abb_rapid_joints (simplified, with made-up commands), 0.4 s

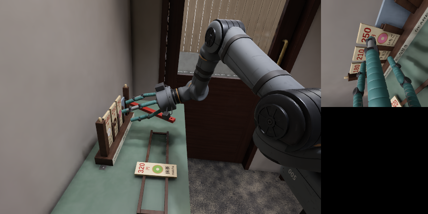R joints 7 64 62 99 75 76 -151, 612 -359 146, 93 6 -37, -13 -88 -46, 77. Torso joints 786. Camera 446 254 515, 5 -88 -48, -100 -8 5
MoveAbsJ [6.9,64.3,62.2,98.9,75.3,76.0,-151.0], v10, fine, tool0;
g_MoveTo 77.4;
Set_torso [785.7];

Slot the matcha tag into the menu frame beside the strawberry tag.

MoveAbsJ [4.5,57.6,48.3,107.7,67.5,48.3,-127.2], v200, fine, tool0;
g_MoveTo 82.0;
